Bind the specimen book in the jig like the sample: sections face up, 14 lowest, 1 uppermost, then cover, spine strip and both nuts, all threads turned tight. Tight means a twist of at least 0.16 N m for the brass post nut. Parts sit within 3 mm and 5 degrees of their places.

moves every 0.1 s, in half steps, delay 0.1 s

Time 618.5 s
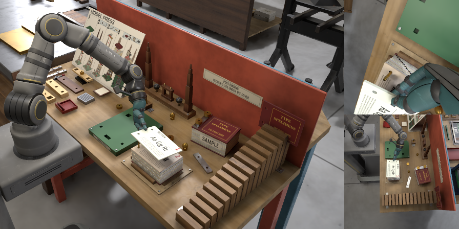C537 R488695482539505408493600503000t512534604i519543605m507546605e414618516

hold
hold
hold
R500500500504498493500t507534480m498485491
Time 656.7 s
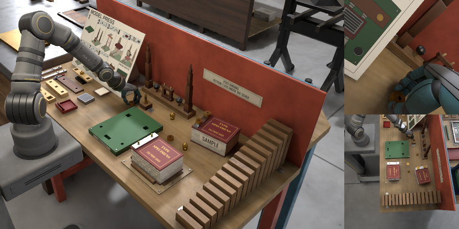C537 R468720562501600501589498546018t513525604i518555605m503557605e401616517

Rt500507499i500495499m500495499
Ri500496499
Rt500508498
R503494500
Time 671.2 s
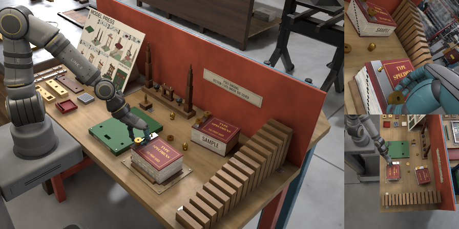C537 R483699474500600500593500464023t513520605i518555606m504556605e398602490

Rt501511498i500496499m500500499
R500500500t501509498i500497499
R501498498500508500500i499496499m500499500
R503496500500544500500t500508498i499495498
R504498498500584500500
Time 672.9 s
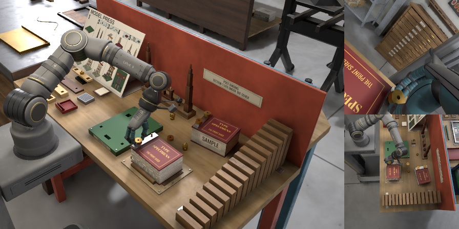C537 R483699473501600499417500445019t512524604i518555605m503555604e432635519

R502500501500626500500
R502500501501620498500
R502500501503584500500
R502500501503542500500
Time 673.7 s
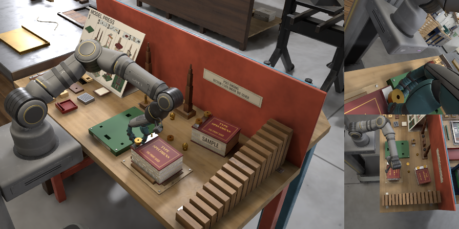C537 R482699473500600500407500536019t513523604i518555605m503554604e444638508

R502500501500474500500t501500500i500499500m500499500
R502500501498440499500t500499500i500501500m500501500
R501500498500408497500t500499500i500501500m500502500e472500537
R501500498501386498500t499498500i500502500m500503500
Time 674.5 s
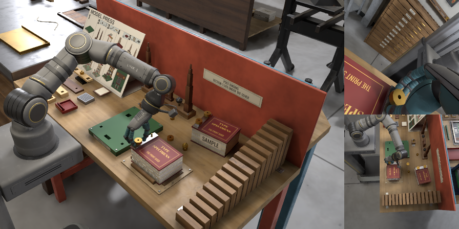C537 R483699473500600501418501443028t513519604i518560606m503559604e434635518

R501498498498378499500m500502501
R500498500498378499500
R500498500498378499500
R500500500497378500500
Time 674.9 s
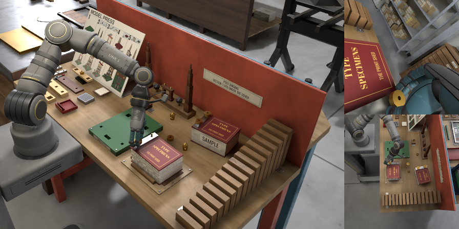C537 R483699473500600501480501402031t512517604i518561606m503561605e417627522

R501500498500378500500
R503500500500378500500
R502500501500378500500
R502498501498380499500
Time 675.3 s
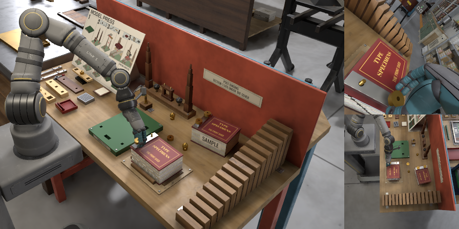C537 R483699473499600500554501416031t512517604i518561606m503561605e402614514

R502500501501386498500
R503502500500422500500
R503504500500462500500
hold
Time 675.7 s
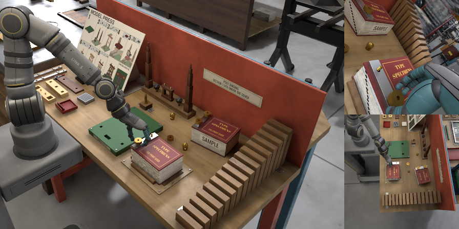C537 R483699473500600500593500462031t512517604i518561606m503561605e398602492

hold
hold
Rt500503500i500496500m500497500
Rt500505500i500493500m500495500
Rt500505500m500495500
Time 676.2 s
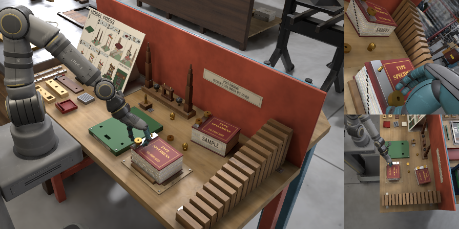C537 R483699474500600500593500464030t512518604i518560606m503560605e398602490

Rt501500500m500495500
Rt501504499i500497499m500500499
Rt501508498i499495498m500500499
R502500501500506500500t501512498i499494498m500499499
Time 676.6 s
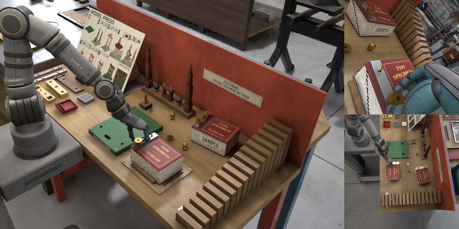C537 R483699474500600500593500464022t513520604i518554605m503556605e398602490

R503498500500542500500t501511498
R503498500500584500500t501512498i500492498m500497500
R503500500500616500500t502513497i500491498
R502500501500626500500t502514496i500490497m500497499
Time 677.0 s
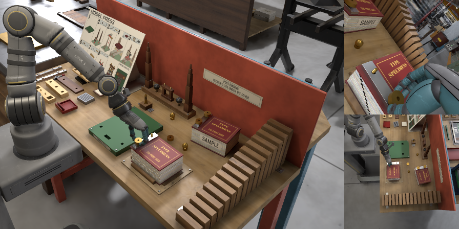C537 R483699473500600500577500437020t511521605i518554605m503554605e398605500

R500500500500628500500t503515496
R500500500500626500500
R500500500500626500500t504514496
R502500501500626500500
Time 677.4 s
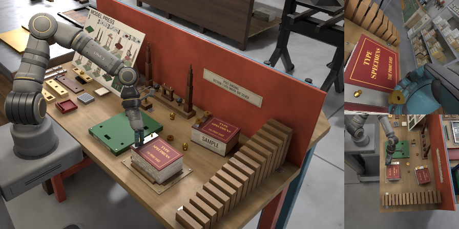C537 R483699473500600500510500400019t511522604i518554606m503554605e406620520

R502500501502626501500
R502500501502626501500
R500500500502626501500i499488496
R500500500500626500500
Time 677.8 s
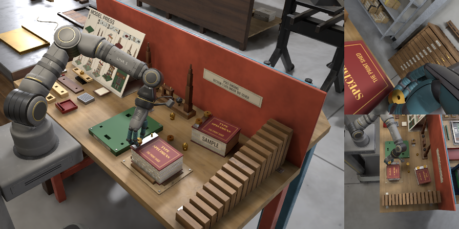C537 R483699473500600500436500423019t512523604i519555606m503554605e424632523

R500500500500624500500
R502500501500624500500
R502500501503624500500
R502500501503618500500
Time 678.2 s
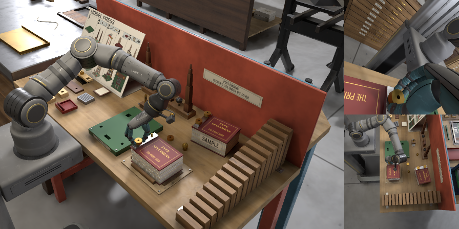C537 R483699473500600499400500491019t512523604i519555606m503554604e439638515

R502500501501582498500
R502500501500540500500
hold
hold
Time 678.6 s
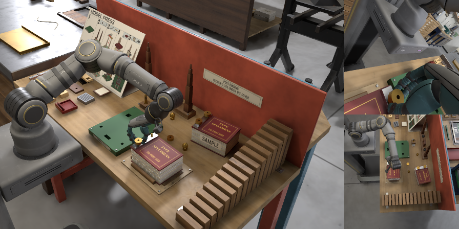C537 R483699473500600500407500537019t513523604i519555606m503554604e444638509

hold
R500500500500488500500t501507498i499494498m500498499
R500500500500474500500t500501500i500499500m500499500
R502500501498440499500t500499500i500501500m500501500
R502500501498408499500t500499500i500502500m500502500e471502538
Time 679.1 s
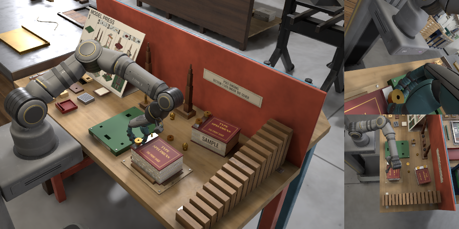C537 R482699473500600501405500531020t513522604i519555606m503554604e444638509

R500500500498384499500t500498500i500502500m500503500
R501500498500378500500t500497500i500502500m500504500
R501498498500378500500t500496500i500503500m500505500
R501498498499378502500t500498500i500504499m500503500
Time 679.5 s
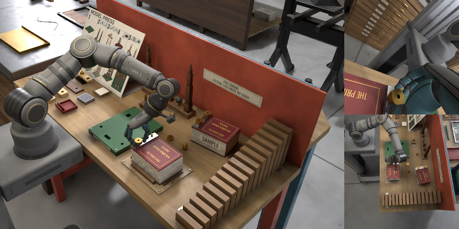C537 R483699473501600500405501469025t513520604i519558606m503557604e437637516

R500498500497378500500i499502499
R502500501498378499500t500499500m500501501
R502500501500378500500i499500500
R500500500500378500500
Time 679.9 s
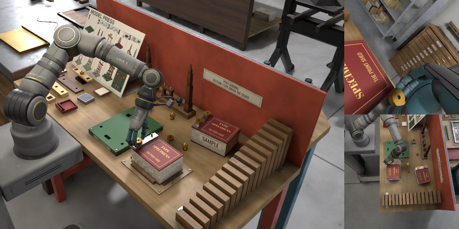C537 R483699473500600501462501408030t513518604i518561605m503560605e417627523

R500500500499378502500
R500500500498378499500
R503500500498378499500
R503500500500380500500
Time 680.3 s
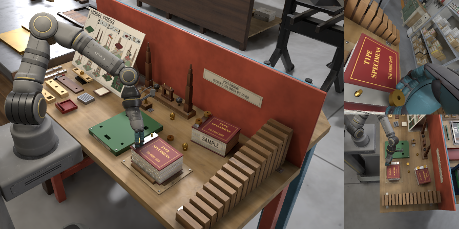C537 R483699473499600500527500404031t513517604i518561605m503561605e405618518

R503498500500380500500
R502498501500386500500
R500502500501420498500
hold
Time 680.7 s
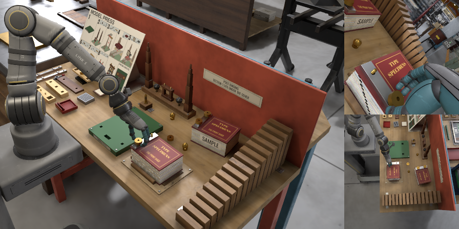C537 R483698474500600500586500449031t513517604i518561605m503561605e398604498

R503502500
hold
hold
Rt500502500i500498500m501497500
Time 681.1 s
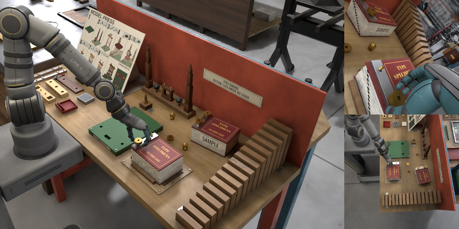C537 R483699474500600500593500464031t513517604i518561605m503561605e398602490

Rt500505500i500496500m501494500
Ri500496500
Rt500504500i500496500m500495500
Rt500499500i500496500
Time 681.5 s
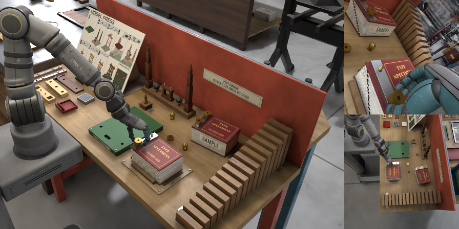C537 R483699474500600500593500464024t513520604i518558605m504556606e398602490

Rt500501500i500499500m500499500
Rt500507499i500498500m500498499
Rt501513497i500495498m500496498
R502498501500506500500t501516496i499492498m500495498
R503498500500542500500
R503498500500584500500t501515496i499492498m500494498
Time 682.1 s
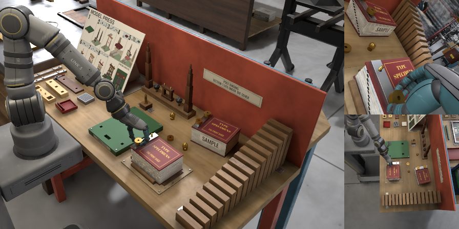C537 R483699474500600500593500463020t513522604i518555605m504554605e398602491

R503500500499616502500
R502500501499624502500
R502500501500626500500t503515496
R500500500500626500500
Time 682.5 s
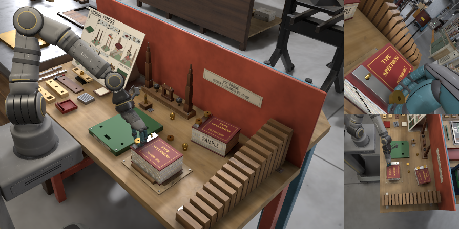C537 R483699473500600500547500412019t512522604i517554605m503554605e403617517

R500500500500626500500
R500500500500624500500
R502500501500624500500
R500500503502624501500
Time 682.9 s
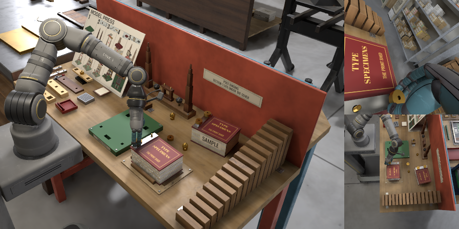C537 R483699473500600500480500402019t513523604i517555605m503554606e415627524

R500500503502626501500
R500500500502626501500
R500498500500626500500
R500498500500624500500
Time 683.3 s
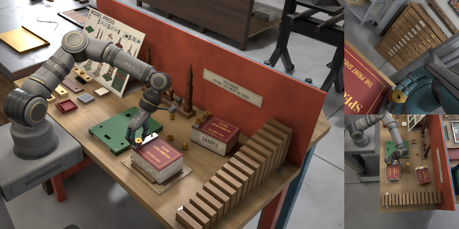C537 R483699473500600500416500445019t513523604i517556605m503554605e432636519

R500500500500624500500t500513496i500490497
R502498501501618498500
R502498501501582498500
hold
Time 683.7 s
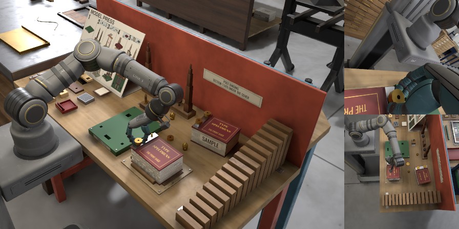C537 R483699473500600500402500519019t513523604i518555605m503554605e443639511

R500500503500510500500
hold
hold
R502500501500488500500t500511497i499493498m500496498
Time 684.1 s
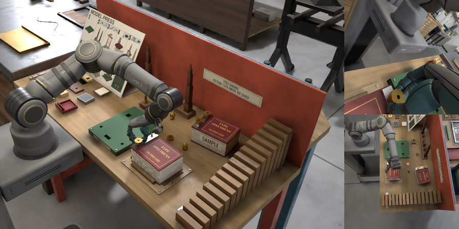C537 R482699473500600500407500537019t513523604i518555605m503553605e444638509

R502500501500474500500t500504499i500498499m500499499
R502500501500440500500t500499500i500501500m500501500e484504523
R500500500500406500500i500501500m500501500
R500500500500384500500t500498500i500501500m500502500
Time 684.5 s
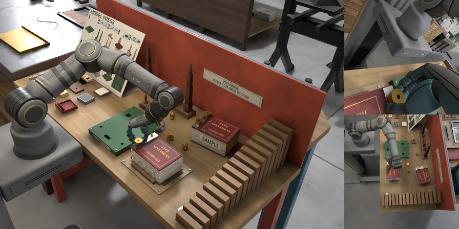C537 R483699473500600500403500523020t514522604i518557605m503554605e443638510

R501498498500378500500t500497500i500501500m500503500
R501498498498378499500t500495500i500503500m500505500
R501498498498378499500t500497500e418472549
R500498500498376499500m500504500
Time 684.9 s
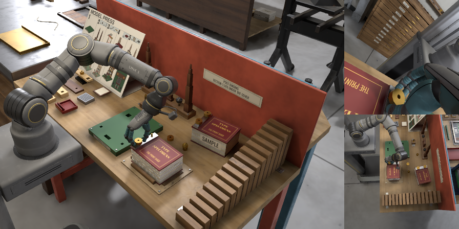C537 R483699473500600501412501452026t514519604i518559605m503557605e434636518

R502498501499376502500t499500500
R500498500497378500500
R501500498498378499500
R501500498500378500500
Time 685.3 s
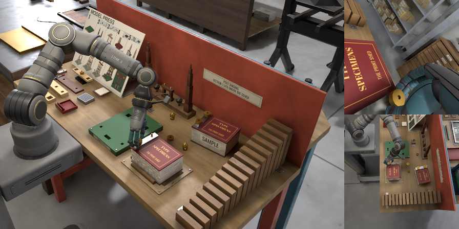C537 R483699474500600500471500404031t513518604i518561605m503561605e417628524

R502500501500378500500
R502500501500380500500
R502500501498380499500
R503498500498378499500
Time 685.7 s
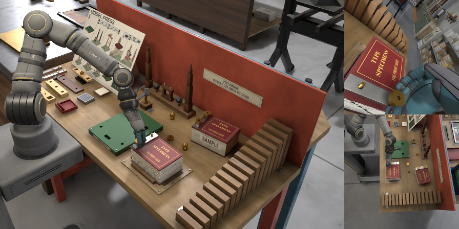C537 R483699474499600500545501411031t513518604i518561605m503561605e402615516

R503500500500384500500
R500502500500420500500
hold
hold
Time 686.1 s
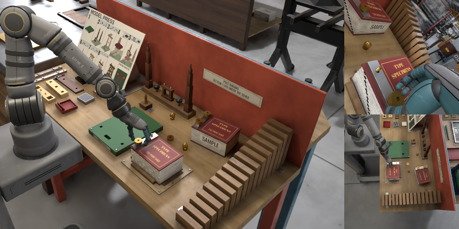C537 R483699473499600500592500460031t513518604i518561605m503561605e398603493

hold
R503500500
hold
hold
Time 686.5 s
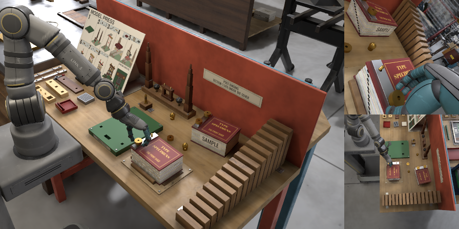C537 R483699474500600500593500464031t513518604i518561605m503561605e398602491

Rt500503500i500497500m500497500
Rt500505500i500495500m500495500
Ri500495500
Rt500499500i500495500m500495500
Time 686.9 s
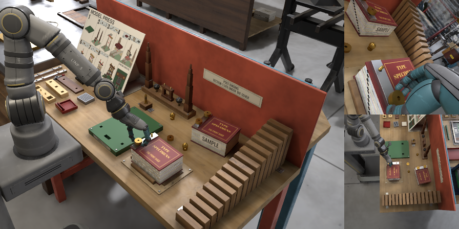C537 R483699474500600500593500464025t513520604i518558605m503558605e398602491

Rt500502500i500499500m501500500
Rt501507499i499497499m500499500
Rt501513497i499494498m500498499
Rt501515496i499492497m500497498
R503498500500506500500t501516496i500490497m500495498
R504496498500542500500
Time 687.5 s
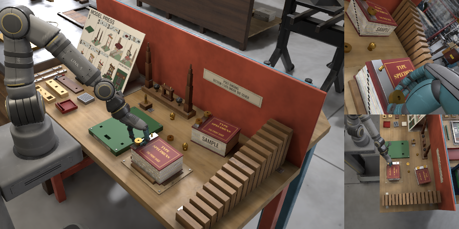C537 R483699474500600500593500464020t512522604i517555605m503555605e398602491

R504498498500582500500t502515496
R503500500500612500500m500497500
R502500501500620500500e532582623
R501500498500622500500
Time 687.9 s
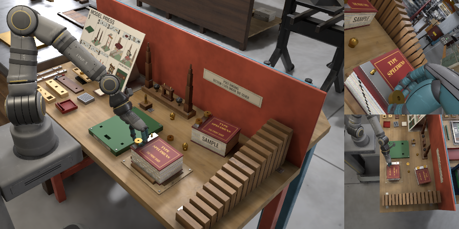C537 R483699473500600500571500430019t512522604i518554605m503554605e399609508

R501500498500622500500
R500500500500622500500
R500500500500622500500
R497500500500620500500t503513496m501495497
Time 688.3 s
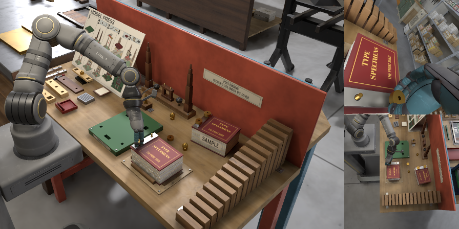C537 R483699473500600500503500400019t512523604i518554605m503555605e410624523

R497500500500620500500
R499500502502620501500t502511497i499492498m501495498
R499500502502622501500t502508498i499494498m500496499
R499500502502622501500
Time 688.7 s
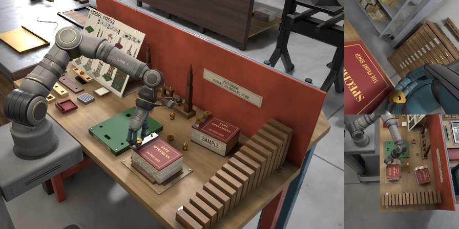C537 R483699473501600500434500425019t513524604i518554605m504555605e427634522

R499500502500620500500t501510498i499492498
R499500502500620500500t500508498i499492498
R500498503502614501500
R500498503502578501500t500510498
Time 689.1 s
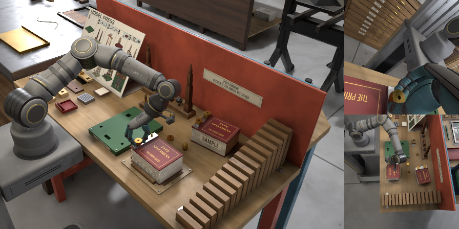C537 R483699473500600499400500492019t514523604i518555605m503555605e440639514

R500500503502538501500t500512497i499491498
Rt500513496i499490497m500495498
R502500504
hold
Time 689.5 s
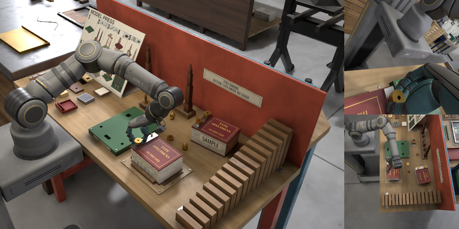C537 R482699473499600500404499527019t514523604i518555605m503555605e444639509

R502500504498496499500t500510498i499492498m500496499
R502500504500488497500t500503499i500497499m500499499
R502500504500474497500t500499500i500501500m500501500
R502500501500442500500t500499500i500501500m500501500e482502524
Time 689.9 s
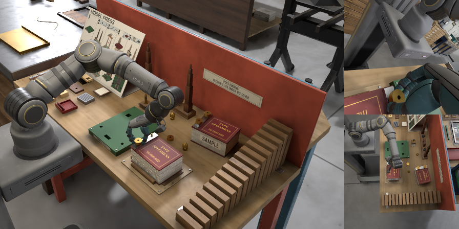C537 R482699473500600500403500524020t514523604i518556606m503556605e443639510

R502500501500410500500t499498500i500501500m500502500
R500500500500388500500t499498500i500502500m500503500
R500500500498382499500t499496500i500503500m500504500
R501498498498380499500
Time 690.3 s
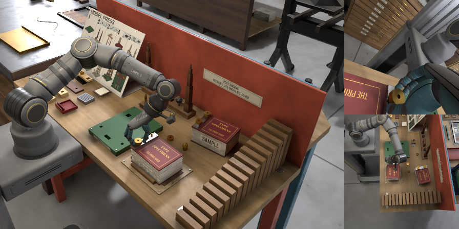C537 R483699474500600501404500470025t514521604i519559606m503558605e439638515

R501498498497380500500i500502500e416472545
R501498498499380502500
R500498500499382502500
R500498500500382500500i499500499
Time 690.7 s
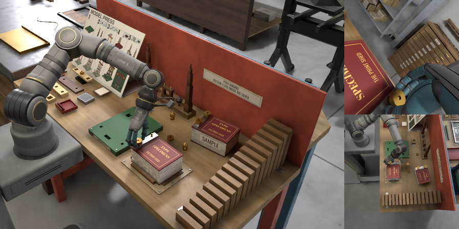C537 R483699473500600501450500413030t514518604i519561606m503560605e425633523

R500500500498382499500t499500500
R502500501498382499500i499500500
R503500500498384499500
R503500500500384500500
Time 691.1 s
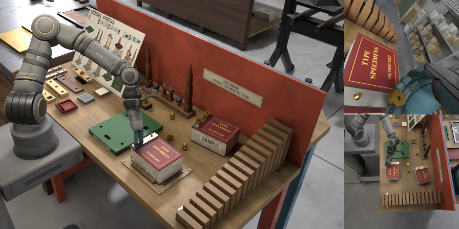C537 R483699474500600500522500402030t513518604i518561605m503561605e408622521

R501500498500384500500
R503498500500382500500
R502500501501388498500
R502502501500424500500
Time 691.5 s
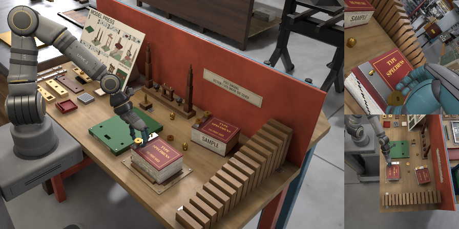C537 R483699474499600500581500442030t513518604i517561605m503561605e399608505

R500504500500464500500
hold
hold
hold
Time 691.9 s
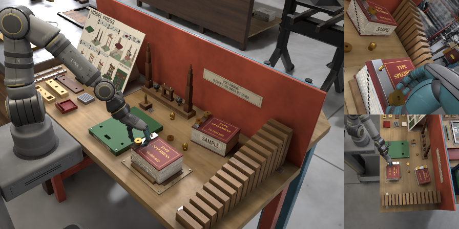C537 R483699474500600500593500464030t513518604i517561605m503561605e398602491

R503498500500500500500t500503500i500497500m501498500
Rt500505500i500494500m501496500
Rt500505500m500496500
Rt500499500i500495500m500496500
Rt500501500i500499500
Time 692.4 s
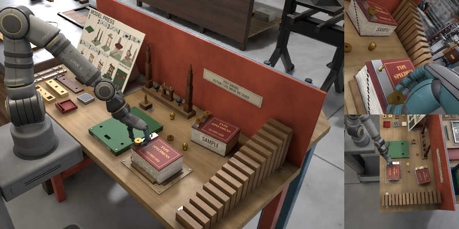C537 R483699474500600500593500464023t513520605i517556606m503556605e398602491

Rt500506499i500497499m500500499
Rt501509498i500496498
Ri500496499
R503500500500506500500i500495499m500499500
R503498500500542500500t500508498
R503498500500582500500t500510498i500494498m500498500
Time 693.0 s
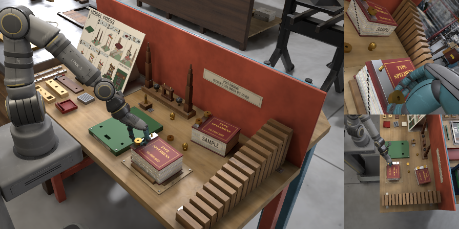C537 R483699474500600500592500462021t513521604i518554605m503556604e398603494

R503500500500612500500t501512497i500493498m500498500
R501502498500620500500t502513497i499492498
R501502498500622500500t503514496m500497499
R500500500500622500500t503515496i499491497m500496499
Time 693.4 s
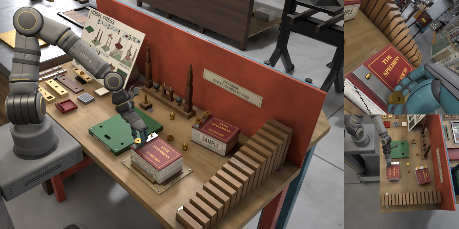C537 R483699473500600500557500418019t511522604i518553605m503555605e401613513

R500500500500622500500
R500500500500620500500
R500502500502620501500t503513497
R499502502502620501500
